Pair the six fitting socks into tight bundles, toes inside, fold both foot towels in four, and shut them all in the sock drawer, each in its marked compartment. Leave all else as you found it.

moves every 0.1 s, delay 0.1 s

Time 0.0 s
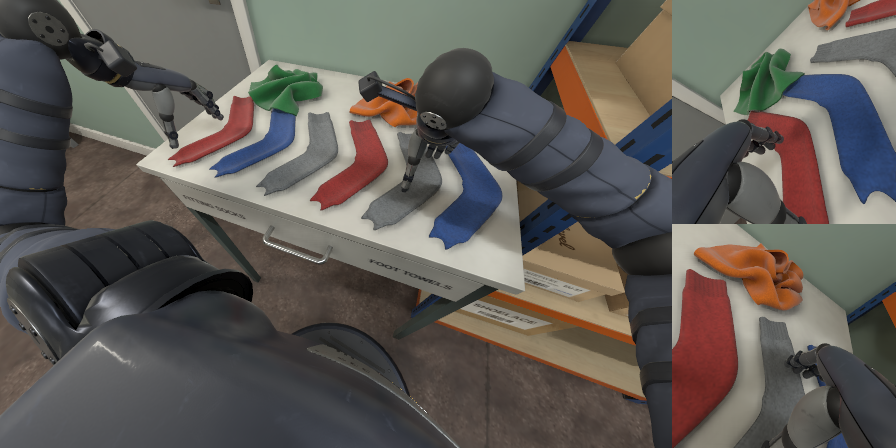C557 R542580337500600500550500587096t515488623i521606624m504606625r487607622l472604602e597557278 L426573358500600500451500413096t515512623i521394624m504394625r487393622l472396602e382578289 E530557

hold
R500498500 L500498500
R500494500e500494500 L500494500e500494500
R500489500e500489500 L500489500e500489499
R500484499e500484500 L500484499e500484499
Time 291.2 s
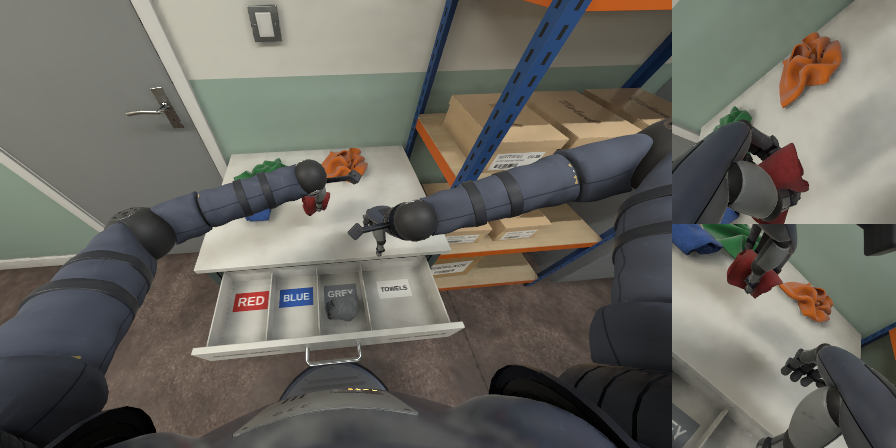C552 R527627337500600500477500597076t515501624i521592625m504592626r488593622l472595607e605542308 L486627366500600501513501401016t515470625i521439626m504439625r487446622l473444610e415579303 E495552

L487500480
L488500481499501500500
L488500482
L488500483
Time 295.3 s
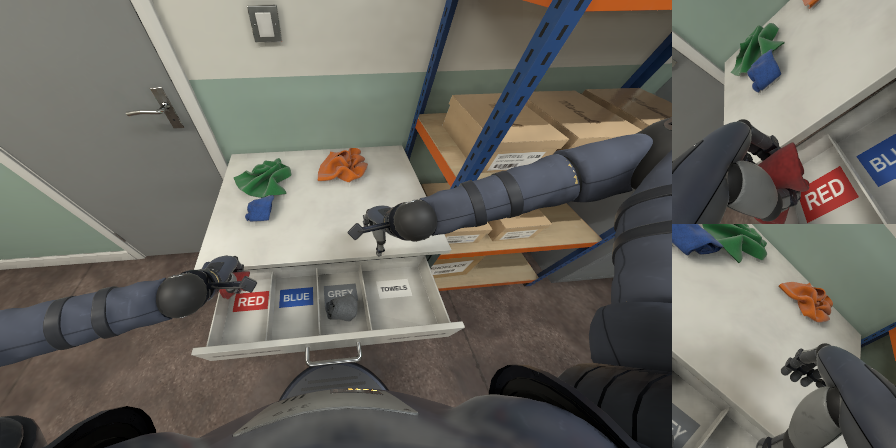C552 R527627337501600500477500597076t515501624i521592625m504592626r488593622l472595607e605542308 L436646310499600500512500401016t515470625i521439626m504439625r487446622l473444610e369576251 E495552

L499521499e503506503
L500521500e504508503
L501522500
L500523500
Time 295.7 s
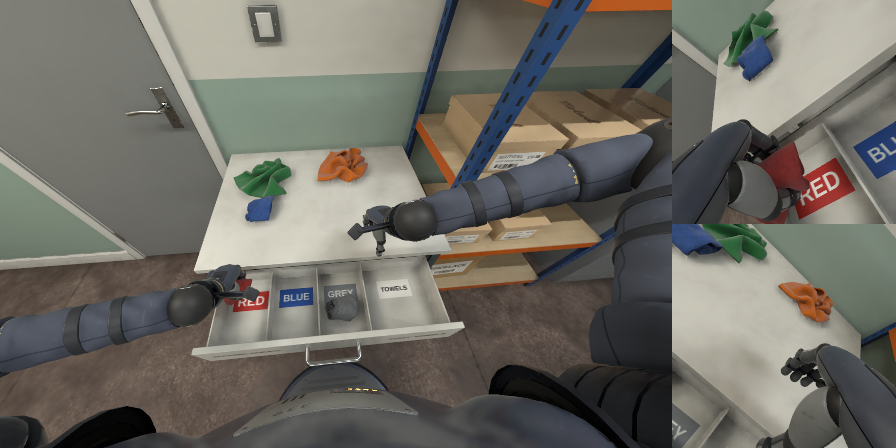C552 R527627337501600500477500597076t515501624i521592625m504592626r488593622l472595607e605542308 L435656310499600499512500401016t515470625i521439626m504439625r487446622l473444610e370579252 E495552

L500522499
L500520500
L500518500
L500516499
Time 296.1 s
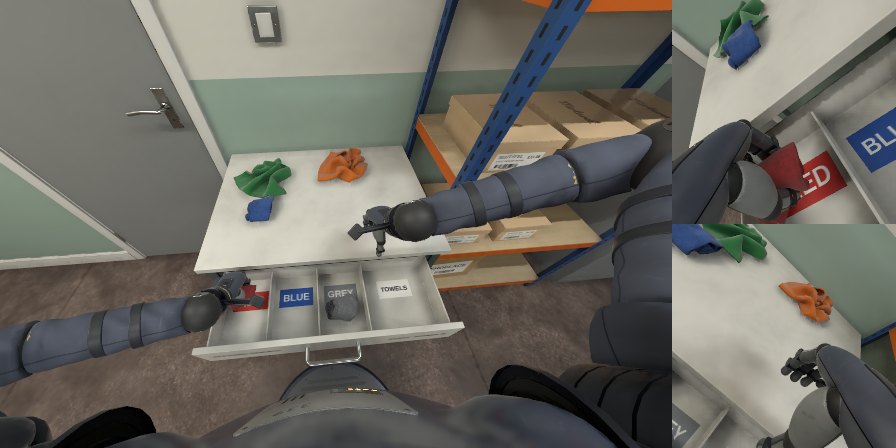C552 R527627337501600500477500597076t515501624i521592625m504592626r488593622l472595607e605542308 L435666310499600500512500401016t515470625i521439626m504439625r487446622l473444610e372584253 E495552

L500514497
L501512492
L501510487
L501509485
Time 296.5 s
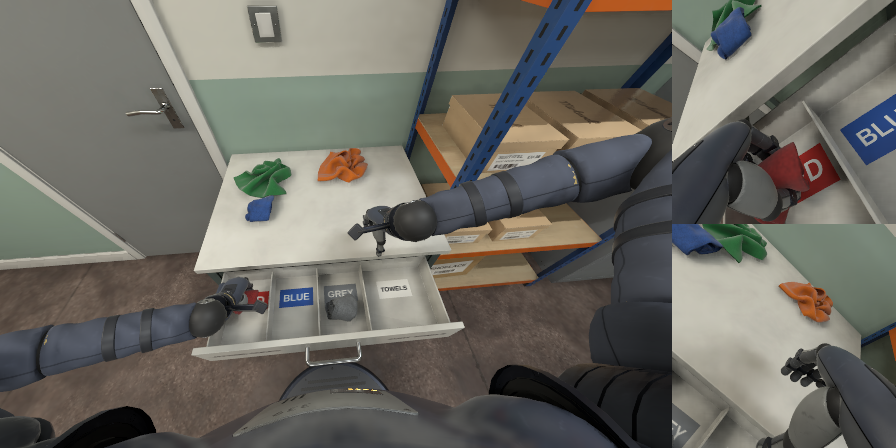C552 R527627337501600500477500597076t515501624i521592625m504592626r488593622l472595607e605542308 L435672307499600499512500401016t515470625i521439626m504439625r487446622l473444610e373587252 E495552

L501510486
L501511490e502504500
L501512494
L501507498
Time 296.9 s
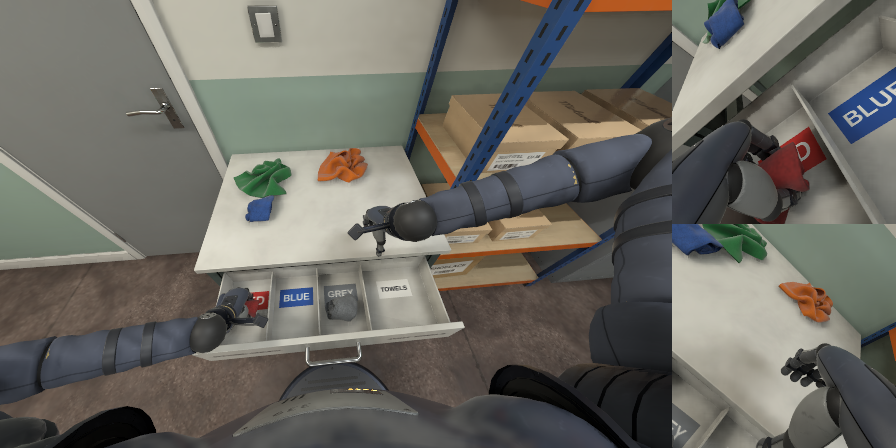C552 R527627337501600500477500597076t515501624i521592625m504592626r488593622l472595607e605542308 L436676302499600500512500401016t515470625i521439626m504439625r487446622l473444610e374588251 E495552

L500503499
hold
hold
hold
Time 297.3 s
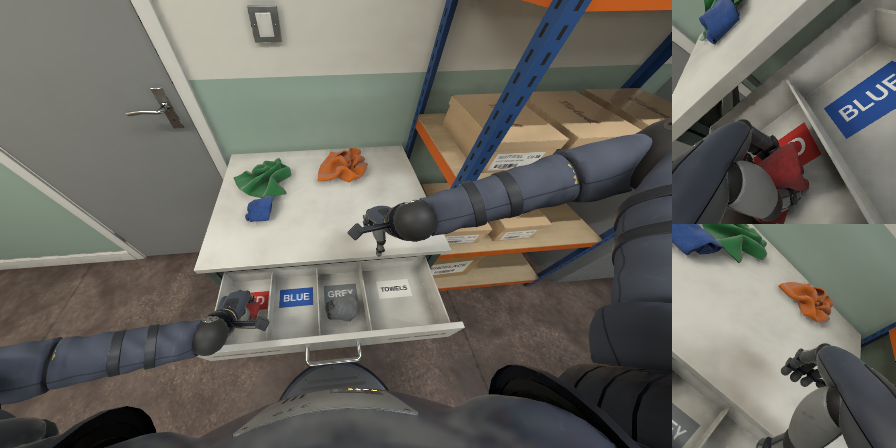C552 R527627337501600500477500597076t515501624i521592625m504592626r488593622l472595607e605542308 L436678302499600500512500401016t515470625i521439626m504439625r487446622l473444610e374589251 E495552

Lt500505500i500494501m500493501r500491501l498491502
Lt500519500i500480501m500484501r500476502l499479502
L500499500t500526500i499473500m500473500r500465499l498471500
Lt500522499i499477498r501474498l502478497
Lm500486499l501485496
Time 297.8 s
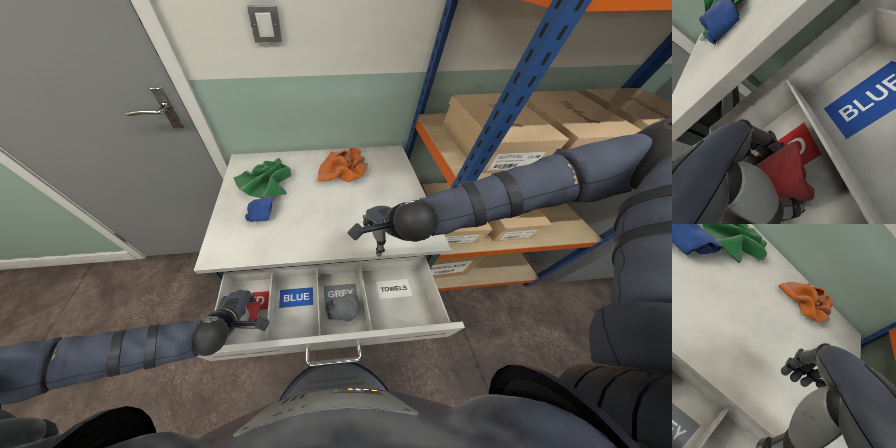C552 R527627337501600500477500597076t515501624i521592625m504592626r488593622l472595607e605542308 L436678302499600500512500401060t515491625i521416627m504417626r487416623l471417611e374589251 E495552

Lm500494499r500495499l501492497
Li500499500
Ll499495498
hold
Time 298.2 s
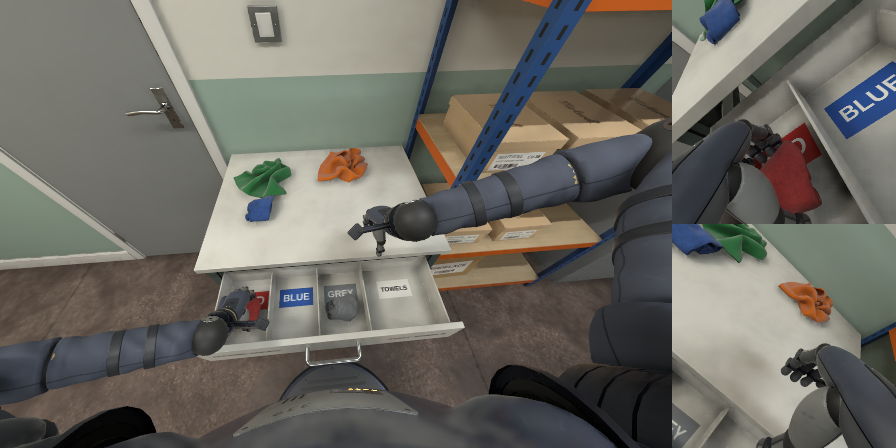C552 R527627337501600500477500597076t515501624i521592625m504592626r488593622l472595607e605542308 L436678302499600500512500401077t515499624i521408625m504408625r487407621l473410609e374589251 E495552

hold
hold
hold
hold
L500499500
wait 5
L500499500
hold
hold
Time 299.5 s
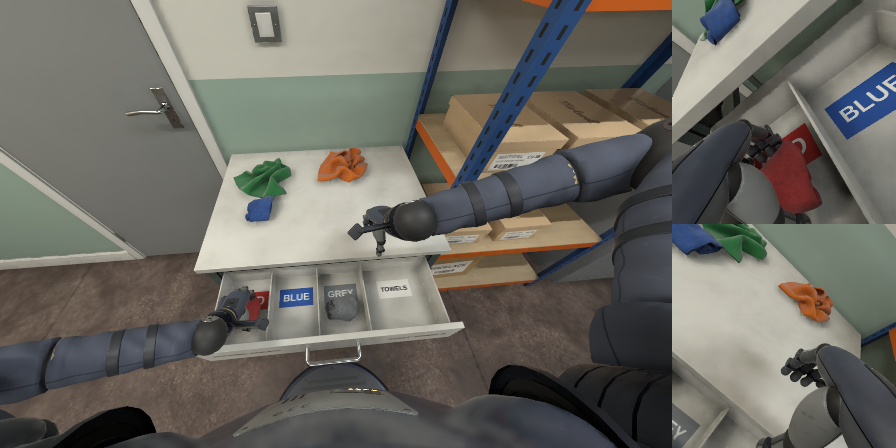C552 R527627337501600500477500597076t515501624i521592625m504592626r488593622l472595607e605542308 L436677302499600500512500401077t515499624i521408625m504408625r487407621l473410609e374588251 E495552

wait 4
L500499500
hold
hold
hold
L500492500
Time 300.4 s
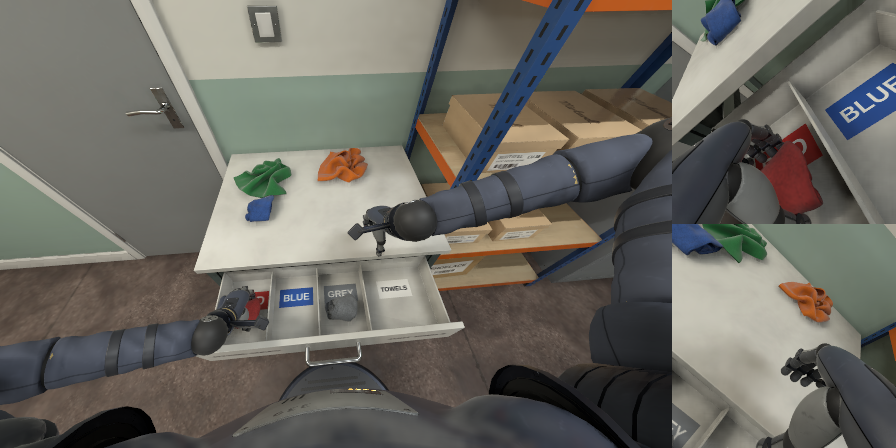C552 R527627337501600500477500597076t515501624i521592625m504592626r488593622l472595607e605542308 L436677302499600500512500401077t515499624i521408625m504408625r487407621l473410609e374588251 E495552

L500485500
L500481501
L500481501
L500480501
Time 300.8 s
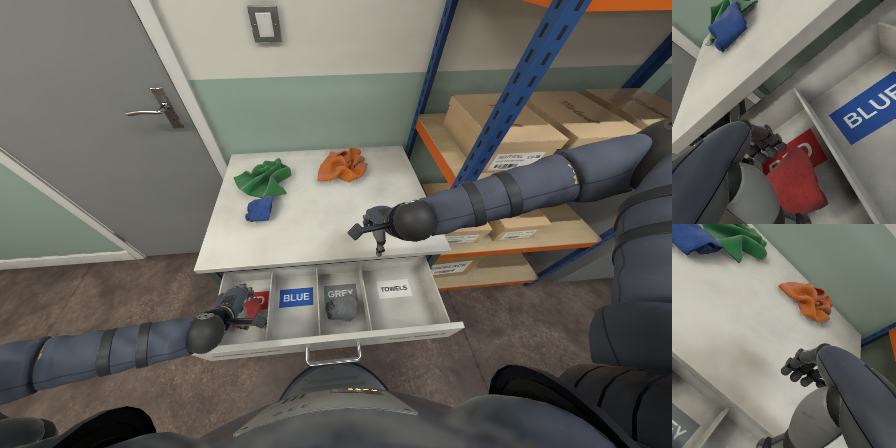C552 R527627337501600500477500597076t515501624i521592625m504592626r488593622l472595607e605542308 L436670302499600500513500401076t515499624i521408625m504408625r487407621l473410609e372585250 E495552

L500479501
L500479502
L500479502
L499478504500499500500
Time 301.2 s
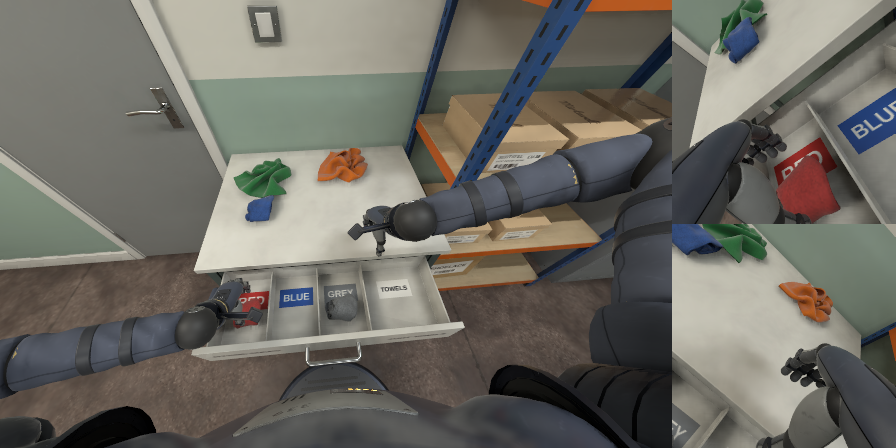C552 R527627337501600500477500597076t515501624i521592625m504592626r488593622l472595607e605542308 L436660303499600500512500401076t515499624i521408625m504408625r487407621l473410609e370581249 E495552

L499477505499499499500e496487502
L500476507498499499500
L499475510498498500500
L499476513498498500500
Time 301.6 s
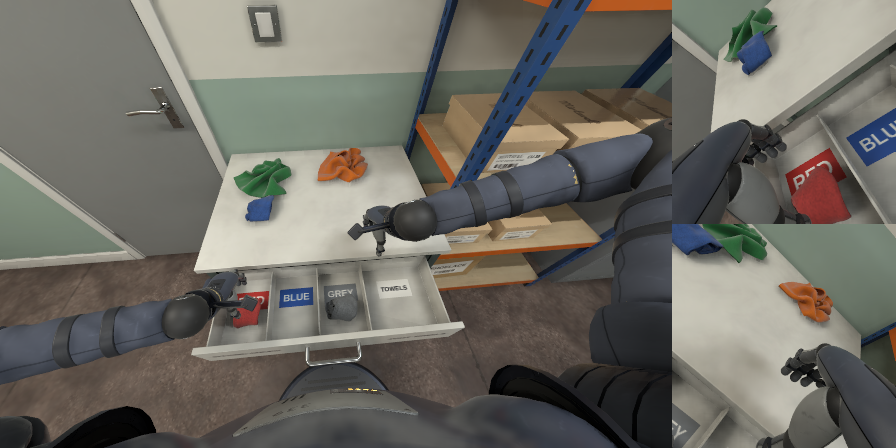C552 R527627337501600500477500597076t515501624i521592625m504592626r488593622l472595607e605542308 L435651305500600498514498401076t515499624i521408625m504408625r487407621l473410609e368576250 E495552

L499477515498498499500
L499479516498498499500
L499481517499498500500
L499483518500497500500
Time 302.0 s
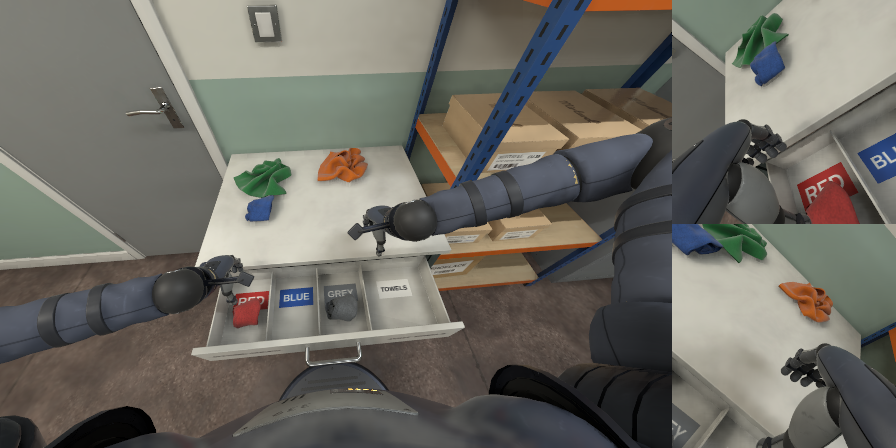C552 R527627337501600500477500597076t515501624i521592625m504592626r488593622l472595607e605542308 L435641312501600495517495402076t515499624i521408625m504408625r487407621l473410609e369573253 E495552

L499485518500496500500
L499486518501497500500
L499486519501497500500
L499487520501497501500
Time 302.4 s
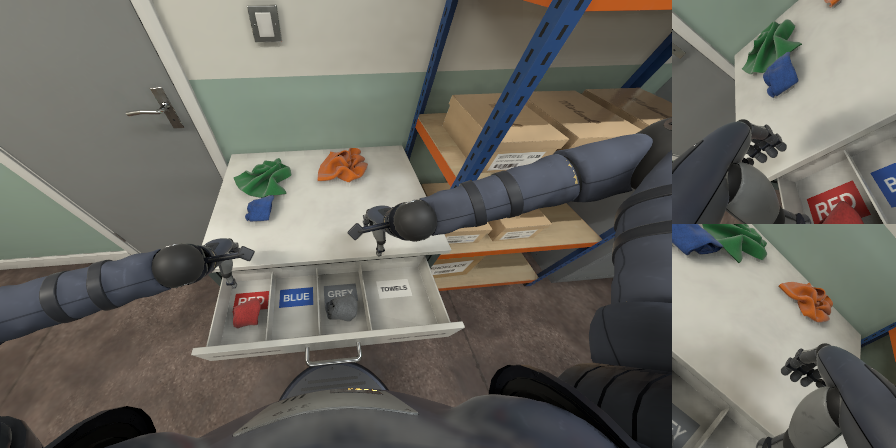C552 R527627337501600500477500597076t515501624i521592625m504592626r488593622l472595607e605542308 L434635320502600496522496403076t515499624i521408625m504408625r487407621l473410609e370572257 E495552

L499488521501497501500e505496515
L499489522501497500500
L499490523501497500500
L499491522501497500500
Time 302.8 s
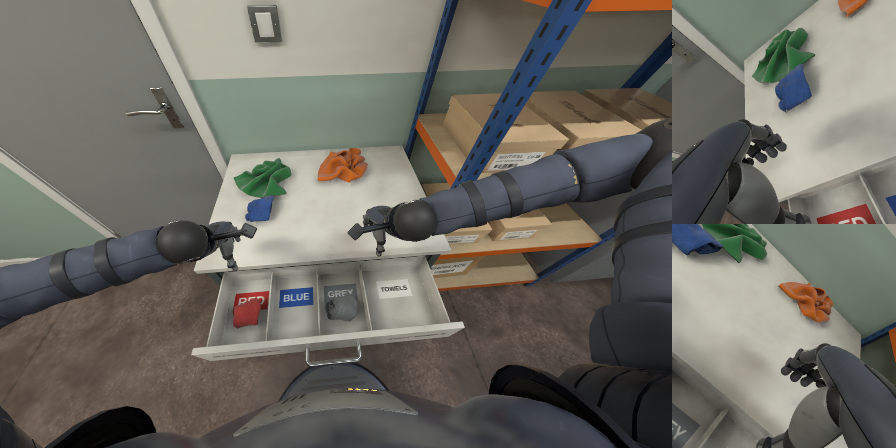C552 R527627337501600500477500597076t515501624i521592625m504592626r488593622l472595607e605542308 L434630330501600497527497404076t515499624i521408625m504408625r487407621l473410609e372571264 E495552

L498492522501497500500
L498493523501497501500
L499494523501497501500
L499495522501497500500
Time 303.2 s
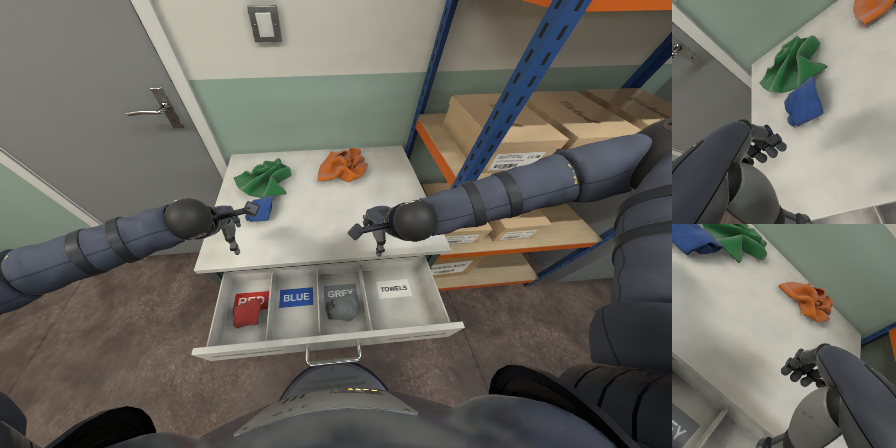C552 R527627337501600500477500597076t515501624i521592625m504592626r488593622l472595607e605542308 L433626340500600498531498405076t515499624i521408625m504408625r487407621l473410609e375572270 E495552

L499496521501498500500
L499497520501498500500
L499498519501498500500
L500499512
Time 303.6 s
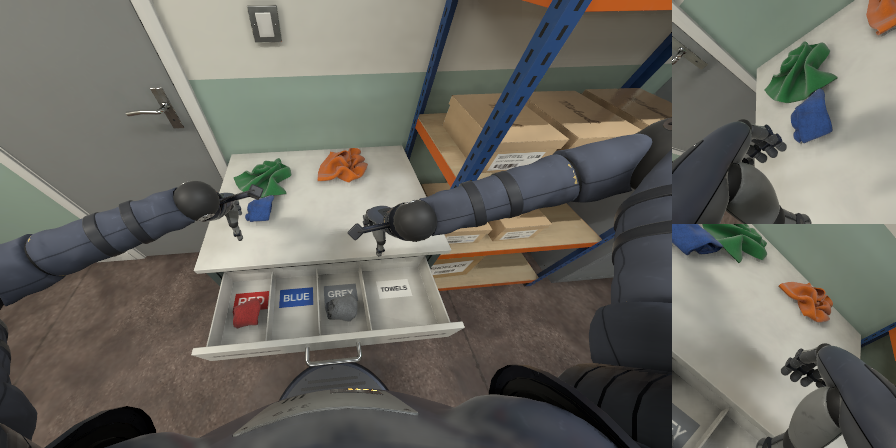C552 R527627337501600500477500597076t515501624i521592625m504592626r488593622l472595607e605542308 L432625349501600499535499406076t515499624i521408625m504408625r487407621l473410609e378572274 E495552

hold
hold
hold
L501500507t500503500i500496500m500496500r500496500l499493498e503497506
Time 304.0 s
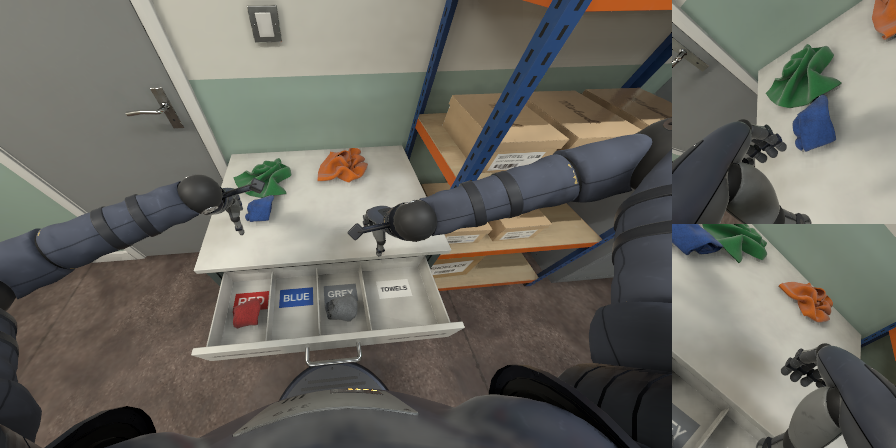C552 R527627337501600500477500597076t515501624i521592625m504592626r488593622l472595607e605542308 L432625351501600500535499406076t515499624i521408625m504408625r487407621l473410609e379573275 E495552

L502501516t500511499i500490500m500488500r500489500l499488495
L503501520t500512499i500490500m500487500
L503502520501500500500r500493500l500492496
L502502520i500496499r500495500
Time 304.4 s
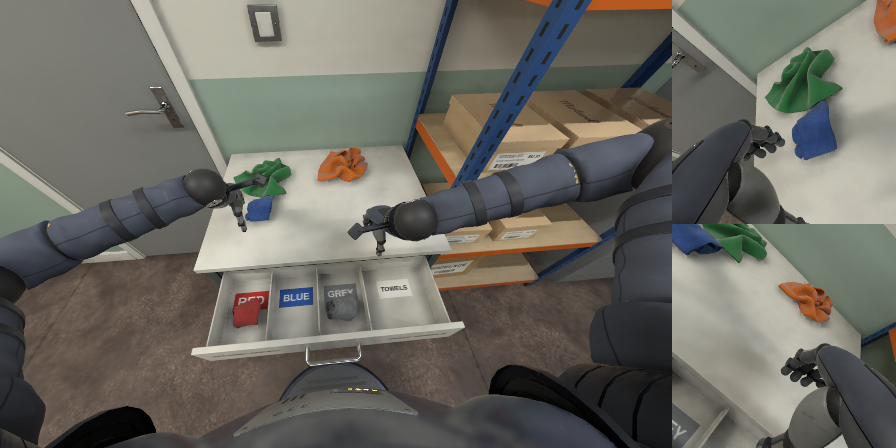C552 R527627337501600500477500597076t515501624i521592625m504592626r488593622l472595607e605542308 L433625357501600500535499406096t515511623i521397625m504395625r487397622l472399604e382572280 E495552

L502503520
L502504520
L502505520
L502506519500501501500
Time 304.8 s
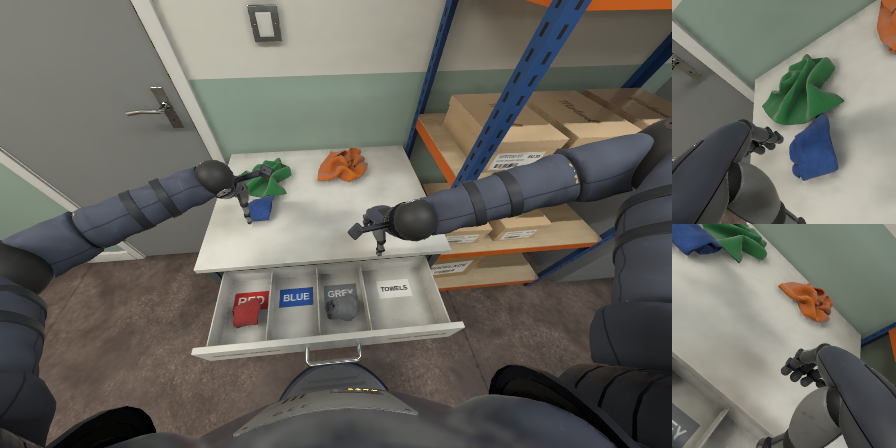C552 R527627337501600500477500597076t515501624i521592625m504592626r488593622l472595607e605542308 L434626367501600500535500406096t515512623i521394624m504394625r487393622l472396602e387574285 E495552

L501507518
L501508516
L501509515501500500500e509501508
L501510514
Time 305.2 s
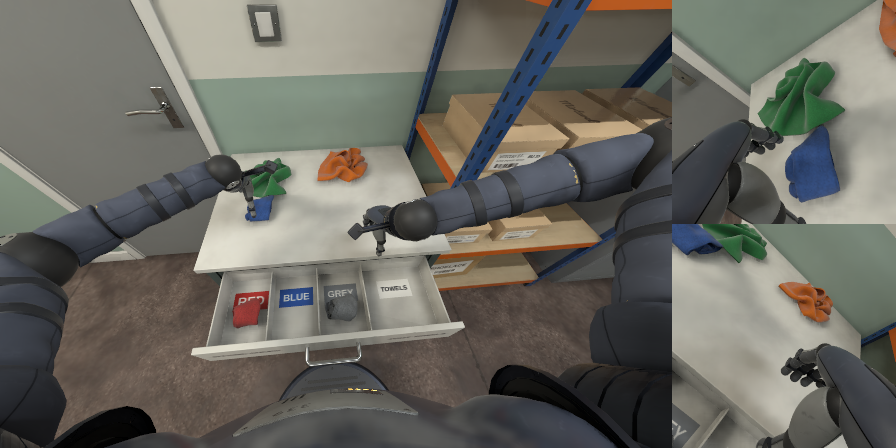C552 R527627337501600500477500597076t515501624i521592625m504592626r488593622l472595607e605542308 L435630374500600500534500406096t515512623i521394624m504394625r487393622l472396602e391575289 E495552

L500510512
L498514510
L497518509
L497519506
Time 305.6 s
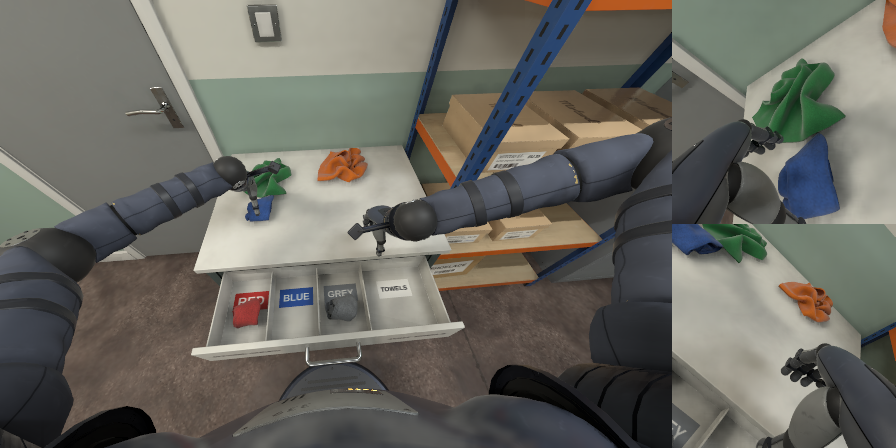C552 R527627337501600500477500597076t515501624i521592625m504592626r488593622l472595607e605542308 L434635380500600500534500406096t515512623i521394624m504394625r487393622l472396602e395577291 E495552

L499518503
L499517501
L499517499501500500500
L500515499
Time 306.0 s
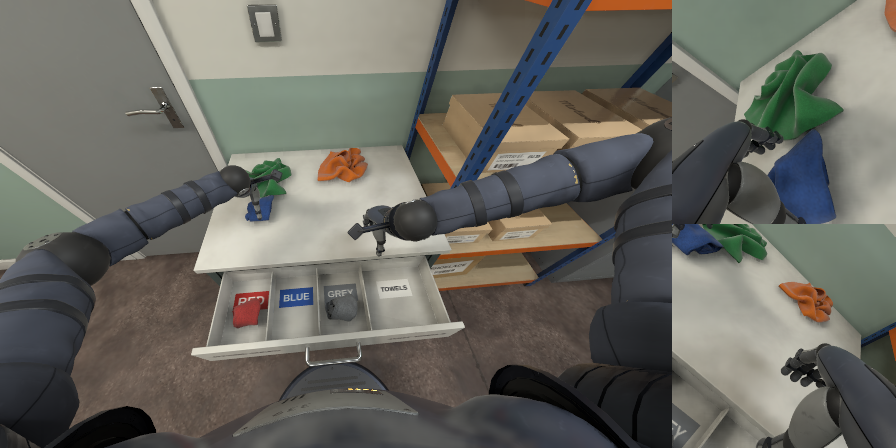C552 R527627337501600500477500597076t515501624i521592625m504592626r488593622l472595607e605542308 L433644381500600500534500406096t515512623i521394624m504394625r487393622l472396602e397581291 E495552

L500514500
L500509500
hold
hold
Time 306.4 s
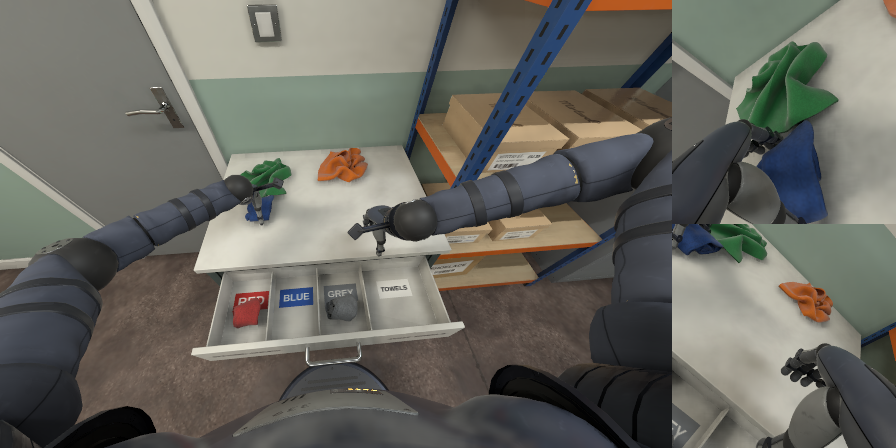C552 R527627337501600500477500597076t515501624i521592625m504592626r488593622l472595607e605542308 L434648381500600501534501406096t515512623i521394624m504394625r487393622l472396602e398583291 E495552

Lt500497501i500504501m500504500r500505500l500503502
L501499500500502500500t500489501i500512501m500512500r500512500l500509505
L501500500500503500500i500513501m500512500r500512500l500509505
L501500500500503501500t500488500i500512500m500512500r500512500l500509504
L502500500500503500500t500489500i500511500m500512500r500512500l500511503
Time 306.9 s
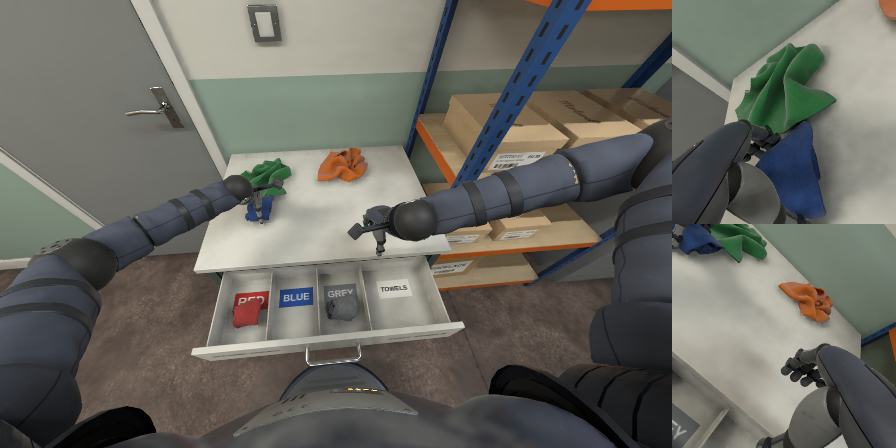C552 R527627337501600500477500597076t515501624i521592625m504592626r488593622l472595607e605542308 L434648381500600501531501405080t515501624i521407626m504406625r487405622l472405607e397583291 E495552

L502500500500504500500t500488500i500511500m500512500r500512500l500512502
L501501500500504500500t500488500i500511500m500512500r500512500l500510500
L502502499500503500500t500489500i500512500m500512500r500512500l500506499
L502502499500503500500t500490500i500512500m500512500r500512500l500508499
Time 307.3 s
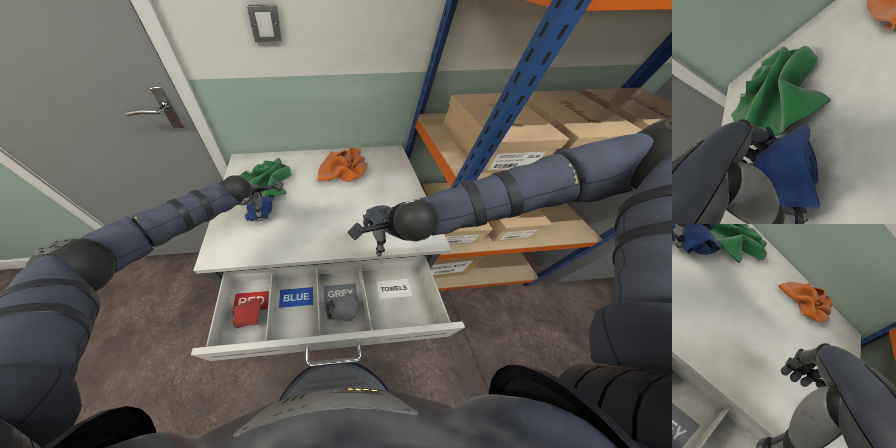C552 R527627337501600500477500597076t515501624i521592625m504592626r488593622l472595607e605542308 L434649381499600501526501403050t515487624i521422626m504421625r487421622l473420610e397583290 E495552

L501502500500503500500t500490500i500513500m500512500r500512500l500510500
L501502500500504500500t501490500i500506500r500505500l500511500
L501503500500504500500t501489500i500506500m500506500r500505500l500504500
L501503500500503500500t501493499i500506499m500502499r500508500l500508500
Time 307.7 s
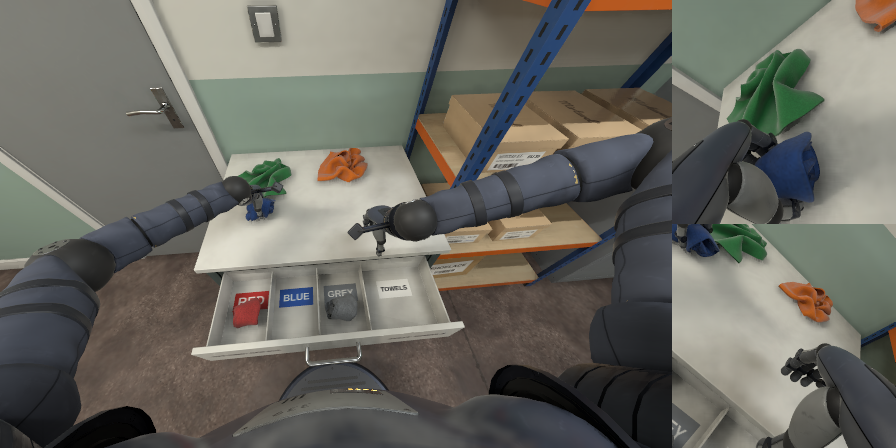C552 R527627337500600500477500597076t515501624i521592625m504592626r488593622l472595607e605542308 L435649381499600501520501402028t514478625i521434626m504435626r487433622l473432609e396583290 E495552

L500502500t502479494i500514496m500507498r500509500l500509500
Lt504467487i499520493m500511496r500508500l500509500
L499501501501500500500t504470487i499517493
L500500500t503477491i500515495m500507498r500503500l500503500
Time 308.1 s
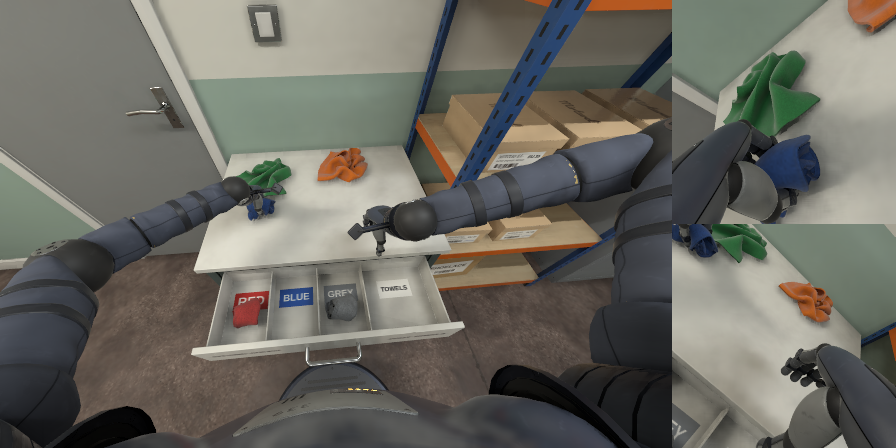C552 R527627337501600500477500597076t515501624i521592625m504592626r488593622l472595607e605542308 L436649381500600501519501402008t516465622i520442624m504442624r487443622l473441610e396583290 E495552

L500501499t502481493i500514496r500502500
Lt501485495i500512497m501505499r500503500l500503500
L500502500t500489497i499510497m501505499r500504500l500503500
Lt500493498i500509498m500504500l500503500
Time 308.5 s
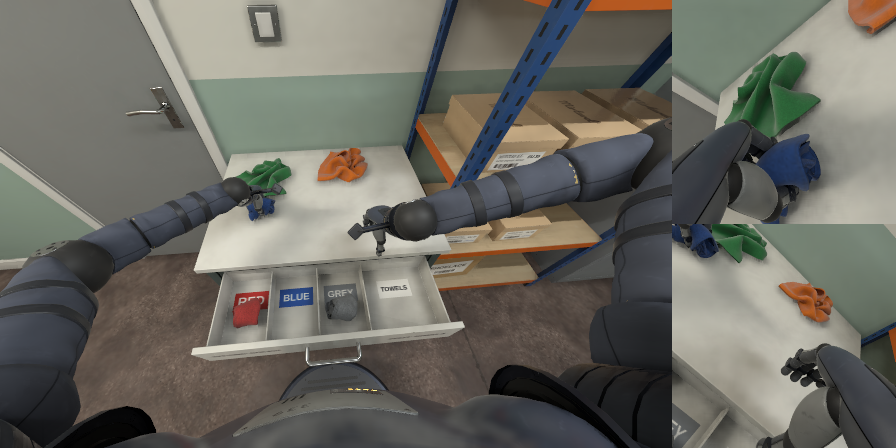C552 R527627337500600500477500597076t515501624i521592625m504592626r488593622l472595607e605542308 L435649381500600502519502402008t516465623i521443625m504442624r487446622l473445610e396583290 E495552

Lt500495499i500507499l500503500
Lt500496499i500506499r501502499
Lt500496500i499505499
Lt499496500r500502500l500501500
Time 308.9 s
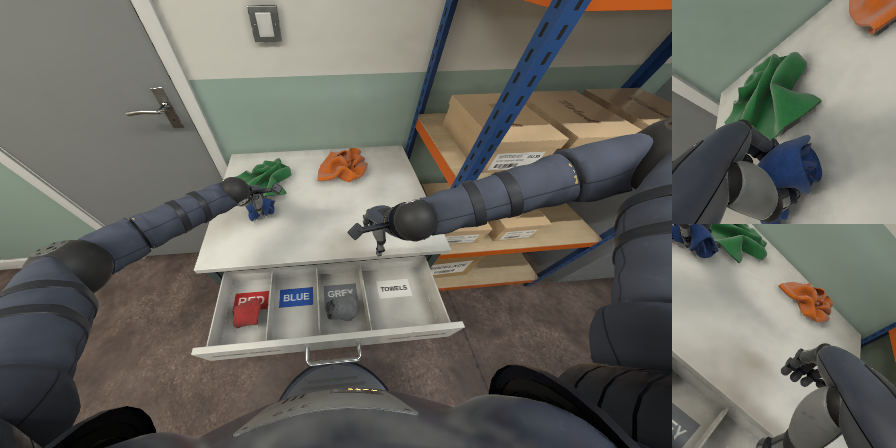C552 R527627337500600500477500597076t515501624i521592625m504592626r488593622l472595607e605542308 L435649381500600502519502402010t516469624i521444626m504444625r488450621l473448610e396583290 E495552

Lt499497500i500504499m500502500
Lr500502500l500502500
L500502499i500505499
hold
Lm501503499r500501500
hold
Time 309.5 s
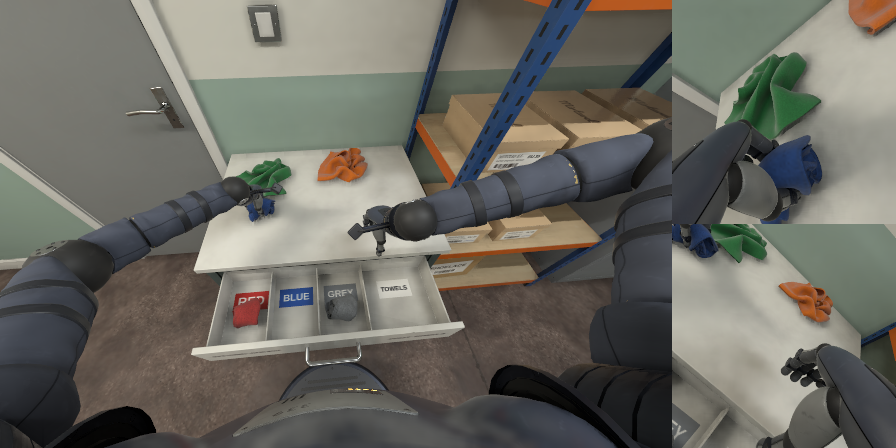C552 R527627337500600500477500597076t515501624i521592625m504592626r488593622l472595607e605542308 L435649381500600502519502402010t516470625i522444627m504445626r487452622l473450610e396583290 E495552

Lr500501500
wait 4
L500494499
L500485498
L500479497l500501500
L500479496
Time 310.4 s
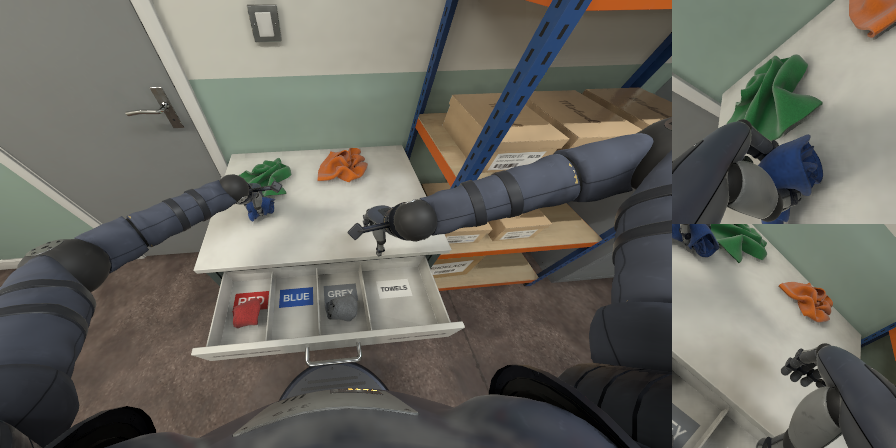C552 R527627337501600500477500597076t515501624i521592625m504592626r488593622l472595607e605542308 L435645380500600502519502402011t515471625i521444626m504445626r487452622l473450610e395581289 E495552

L500481496
L501483495
L503486493
L504488491499501500500
